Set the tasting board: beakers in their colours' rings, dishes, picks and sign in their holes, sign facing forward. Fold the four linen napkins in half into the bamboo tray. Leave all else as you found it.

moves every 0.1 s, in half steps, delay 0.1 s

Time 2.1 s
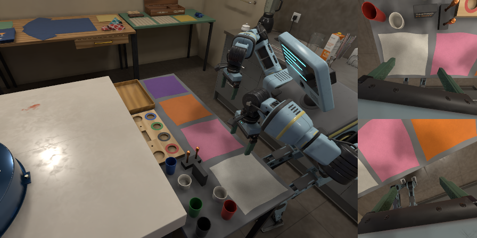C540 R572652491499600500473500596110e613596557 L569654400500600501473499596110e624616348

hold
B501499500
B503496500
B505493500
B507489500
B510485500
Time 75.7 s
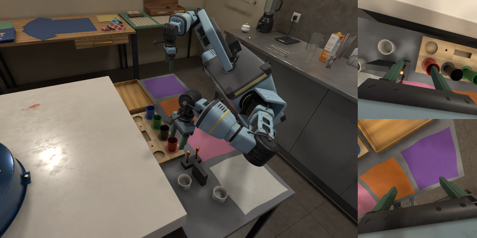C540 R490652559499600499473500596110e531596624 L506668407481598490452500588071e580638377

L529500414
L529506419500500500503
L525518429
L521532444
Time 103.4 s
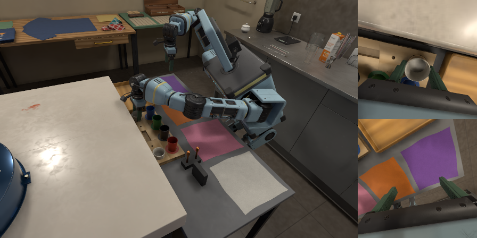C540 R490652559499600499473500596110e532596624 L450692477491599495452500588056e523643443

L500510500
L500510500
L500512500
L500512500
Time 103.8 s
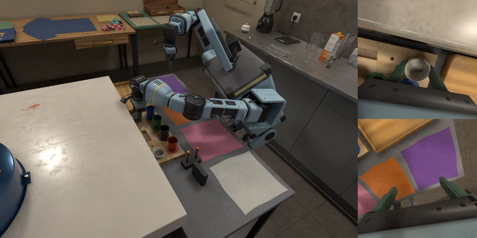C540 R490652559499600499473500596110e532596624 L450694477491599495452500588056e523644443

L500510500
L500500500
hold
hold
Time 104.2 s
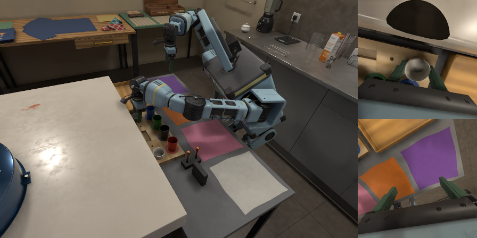C540 R490652559499600499473500596110e532596624 L450694477491599495452500588056e523645443

hold
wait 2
L500500500500500500514
hold
hold
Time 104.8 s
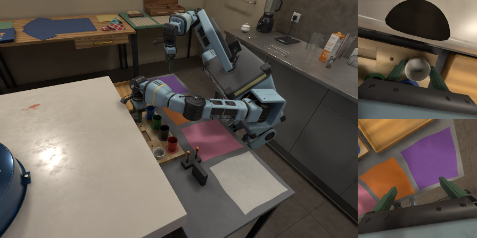C540 R490652559499600499473500596110e532596624 L450694477491599495452500588068e523645443

hold
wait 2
L500490500
L500476500
L500462500
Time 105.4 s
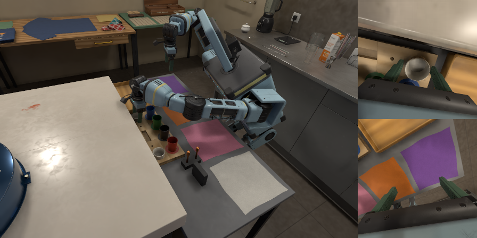C540 R490652559499600499473500596110e532596624 L450693477491599495452500588070e523644443

L500452500
L502440499
L506432495500500500497
L526438479
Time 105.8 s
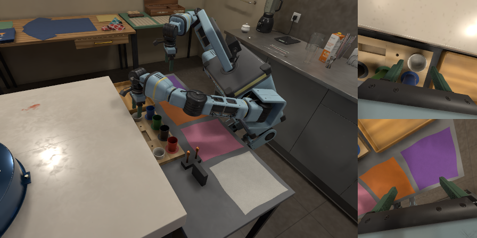C540 R490652559499600499473500596110e532596624 L451681477491599495452500588069e524639444

L546448461e519468427
L560468448e529474405
L566486443499498498495
L570494441
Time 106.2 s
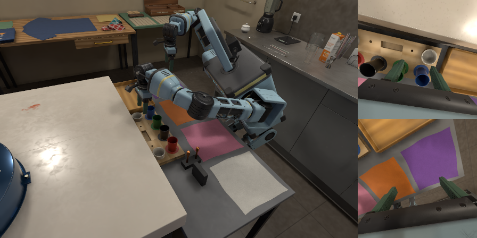C540 R490652559499600499473500596110e532596624 L461672468490599495452500588062e528632431

L570494441501500497497
L570494441
L572494441500500500497
L572494441
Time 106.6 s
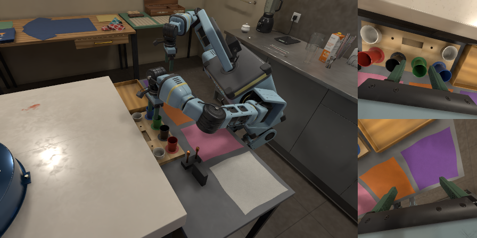C540 R490652559499600499473500596110e532596624 L476670455491599495452500587056e537633411

L570494441501500497497e556498435
L571494443501500497500e561500437
L570494441e563504440
L570492441e565502446
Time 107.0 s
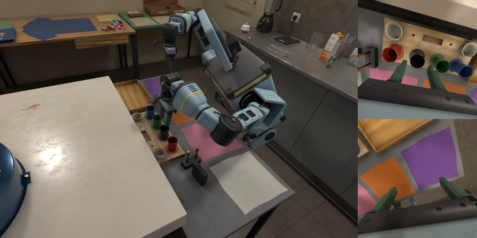C540 R490652559499600499473500596110e532596624 L492668443490599495452500588053e550633396

L570492441499500498494
L570494441
L570494441
L568494442
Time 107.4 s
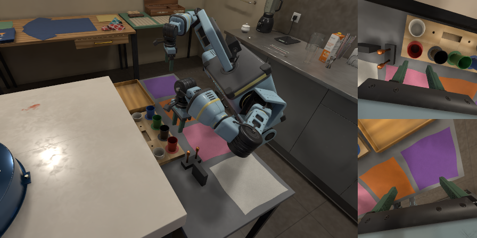C540 R490652559499600499473500596110e532596624 L507667430491599495452500588047e565634384

L565496446502500499495
L559498451
L554500455499500498500
L546506461
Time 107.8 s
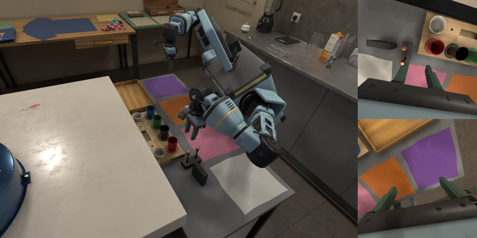C540 R490652559499600499473500596110e532596624 L521666418490599495452499588042e582638376

L538510467
L525518478
L514526487
L506526493
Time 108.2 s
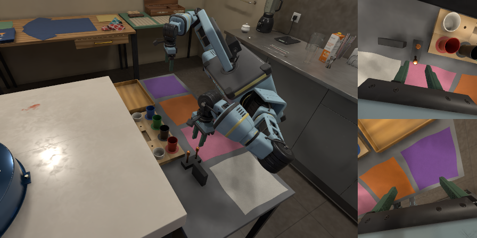C540 R490652559499600499473500596110e532596624 L528669412491599495452500588042e592641374

L501518497
hold
L500502500
hold
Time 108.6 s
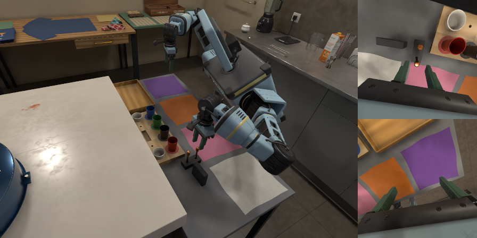C540 R490652559499600499473500596110e532596624 L529672411491599495452500588042e594643373

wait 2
L500508500500500500497
L500518500e504500500
L500526500e508504498
L500532500501500502494e511504499
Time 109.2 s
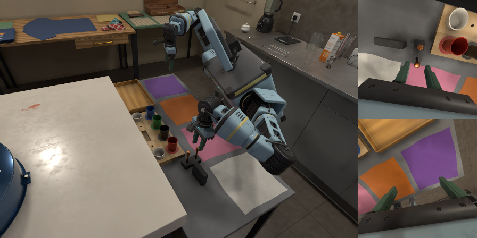C540 R490652559499600499473500596110e532596624 L529675411491599495452500588039e595643373

L500538500e510510498
L500538500
L500536500
L500528500500500500497
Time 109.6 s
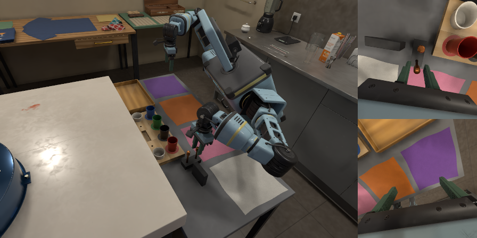C540 R490652559499600499473500596110e532596624 L529683411491599495452500588033e597645373

L500522500
L500516500
L500508500
hold
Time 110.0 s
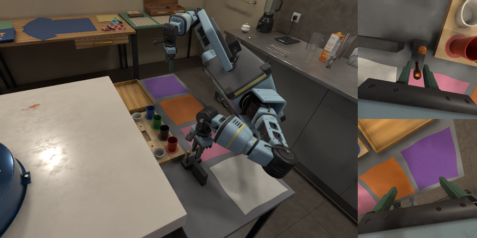C540 R490652559499600499473500596110e532596624 L529687411491599495452500588030e597647372

hold
L500500500500500500494
hold
L500500500500500500494
L500500500500500500494
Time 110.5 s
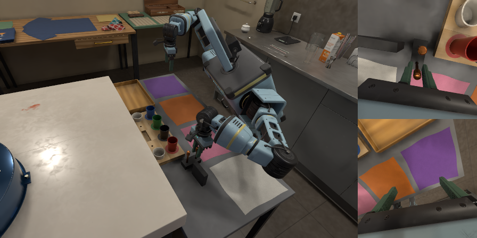C540 R490652559499600499473500596110e532596624 L529688411490599495452500588023e598647372

hold
L500500500500500500494
hold
L500500500500500500494
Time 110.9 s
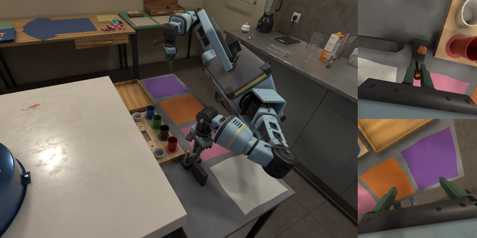C540 R490652559499600499473500596110e532596624 L529688411490599495452500587015e598647372

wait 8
L500490500
L500480500
L499470498
L499462498
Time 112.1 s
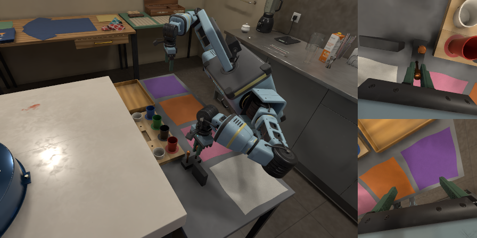C540 R490652559499600499473500596110e532596624 L529685411490599495452500588015e597646372

L498450501
L498440501
L497432503
L493428508e473470508
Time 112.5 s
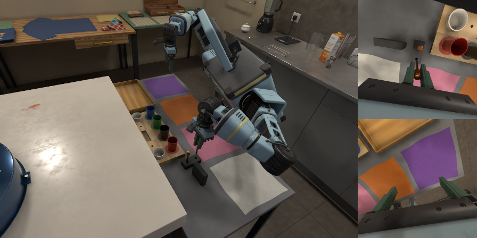C540 R490652559499600500473500596110e532596624 L529673411490599495452500588015e595643373

L475438518e456464514
L457452531
L441474540
L435492545
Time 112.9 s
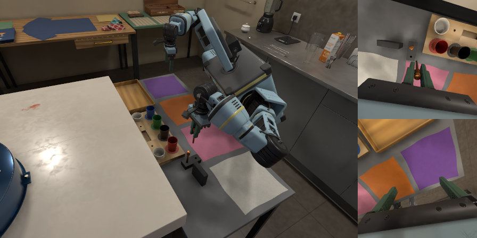C540 R490652559499600500473500596110e532596624 L522660416491599495452500588015e586636376

L435500545
L435500545
L433500546
L434502548e439484539
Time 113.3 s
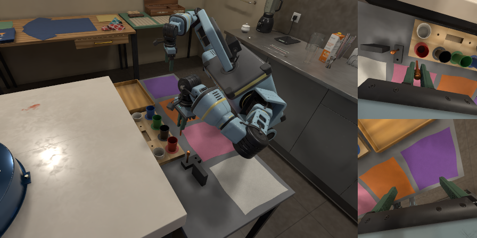C540 R490652559499600500473500596110e532596624 L507660427491599495452500588015e569633382

L433502546e442484542
L435500545e440486547
L436500547
L434500548
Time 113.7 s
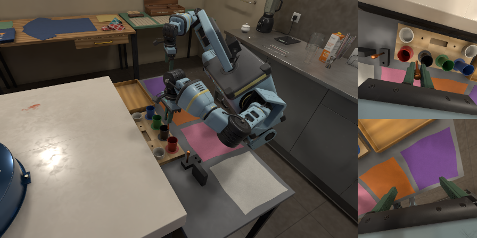C540 R490652559499600500473500596110e532596624 L492660437491599495452500587015e556630392

L433500546
L435500545
L435500545
L433500546
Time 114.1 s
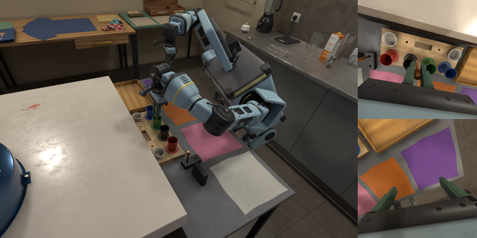C540 R490652559499600500473500596110e532596624 L478660447491599495452500588015e543629404

L433502546
L437504544
L443514539e467498568
L451526533e472502559
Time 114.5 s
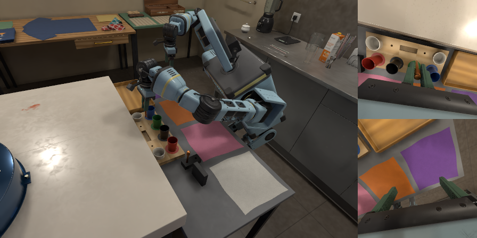C540 R490652559499600500473500596110e532596624 L464661457491600495452500588015e533628420

L465538525
L480546514
L491546504
L498540501
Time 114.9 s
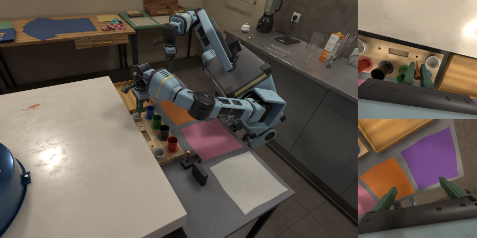C540 R490652559499600500473500596110e532596624 L457670462491599495452500588015e529631429

L500534500
L500528500
L500522500
L500514500
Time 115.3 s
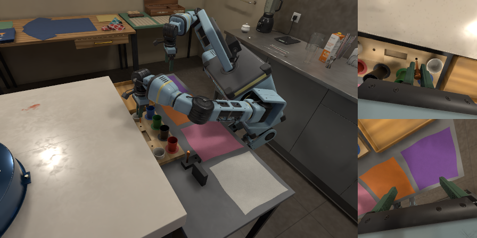C540 R490652559499600499473500596110e532596624 L457677462491599495452500588015e528636427

L500506500
hold
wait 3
L500502500
L500504500
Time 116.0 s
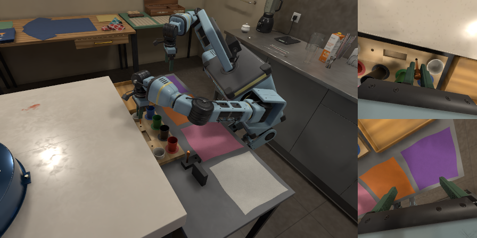C540 R490652559499600499473500596110e532596624 L457678462491599495452500588015e528637427

L502508499
L502510499
L500510500
L500510500
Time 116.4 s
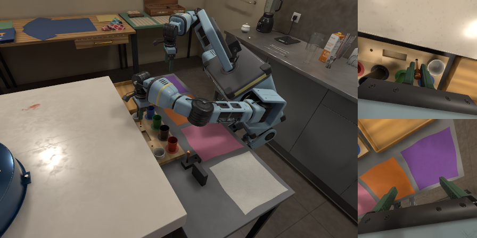C540 R490652559499600499473500596110e532596624 L457680462490599495452500588015e528638426

L500512500
L500512500
L500510500
L500510500
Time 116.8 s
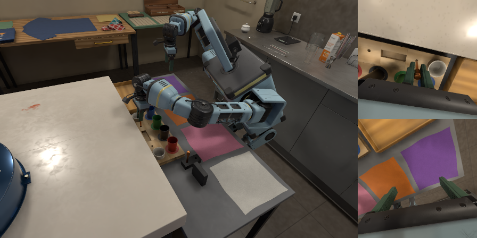C540 R490652559499600499473500596110e532596624 L457682462491599495452500588015e528639426

L500512500
L500512500
L500510500
L500510500
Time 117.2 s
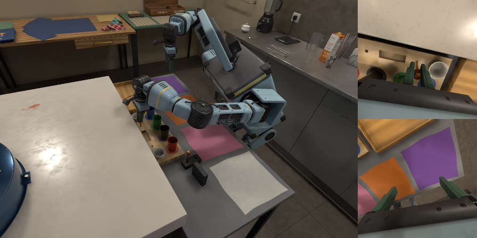C540 R490652559499600499473500596110e532596624 L457685462491599495452500587015e528640426

L500510500
L500512500
L500500500
hold
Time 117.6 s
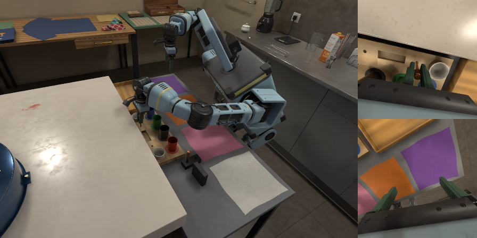C540 R490652559499600499473500596110e532596624 L457686462490599495452500587015e528641425

hold
hold
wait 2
L500500500500500500519
hold
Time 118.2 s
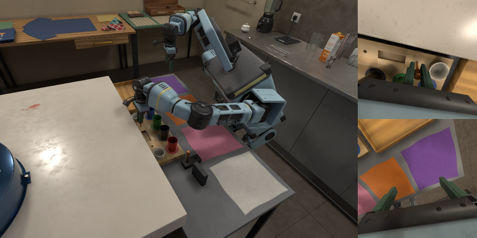C540 R490652559499600499473500596110e532596624 L457686462491599495452500587015e528641425

hold
hold
hold
hold
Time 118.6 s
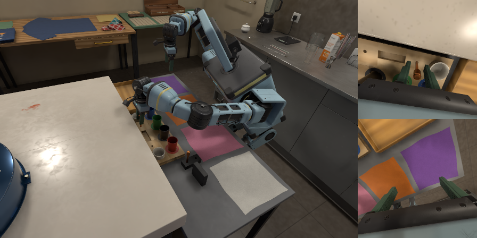C540 R490652559499600499473500596110e532596624 L457686462490599495452500588034e528641425

L500498500
L500490500
L500478500
L500464500
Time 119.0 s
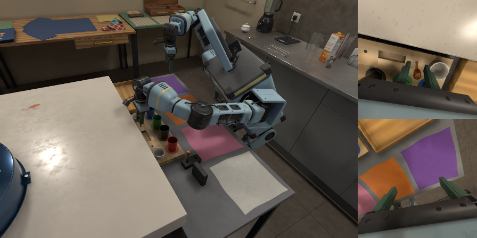C540 R490652559499600499473500596110e532596624 L457685462490599495452500587034e528641425

L500452500
L502440499
L507436492
L530450473
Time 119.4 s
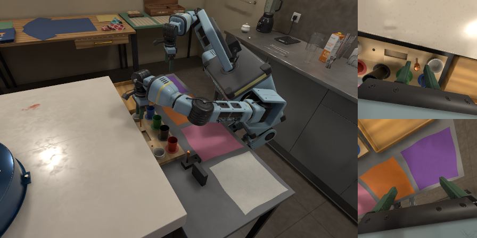C540 R490652559499600499473500596110e532596624 L457675462490599495452500587034e528636427

L551470452e534482431
L561486441
L564496438
L566502437
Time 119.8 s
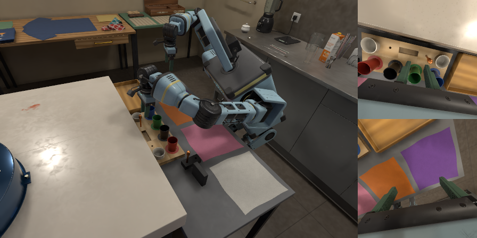C540 R490652559499600499473500596110e532596624 L467667453490599495452500588034e535632415

L568502438
L568502438
L566500439e561504437
L566500439e564500442
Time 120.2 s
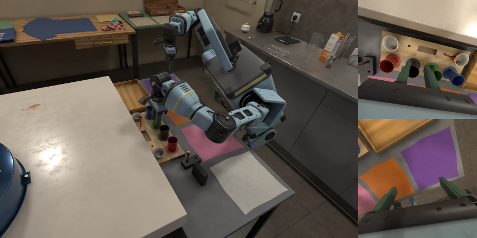C540 R490652559499600499473500596110e532596624 L481667439490599495452500588034e547635398

L566500437
L566502437
L565502439
L563500440
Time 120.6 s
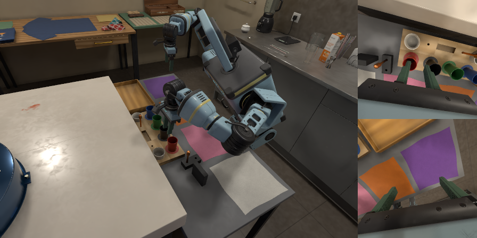C540 R490652559499600499473500596110e532596624 L496667425490599495452499588034e562636386

L562500443
L557500447
L551500452499500498503
L543504458
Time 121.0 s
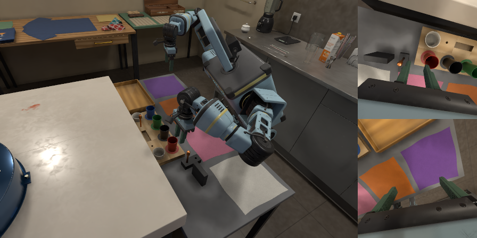C540 R490652559499600499473500596110e532596624 L509667413490599495452500588034e577639378

L535510466
L525520478e535506490
L513526490
L505524496
